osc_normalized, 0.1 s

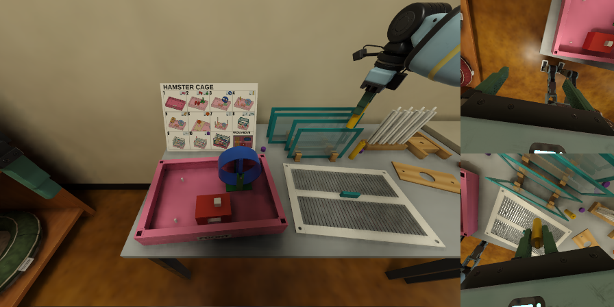R 653 -415 1031, 0 0 -100, 64 -77 0, 21. L 330 328 1082, -2 1 -100, -1 -100 -1, 110. Base. Head 0 45. Camera 207 -1 1278, 71 0 -71, 0 -100 0

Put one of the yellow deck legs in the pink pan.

[0.000, 0.000, 0.000, 0.000, 0.000, 0.000, 0.99, 0.000, 0.000, 0.000, 0.000, 0.000, 0.000, -1.00, -0.034, 0.097, 0.000, 0.000, 0.000]
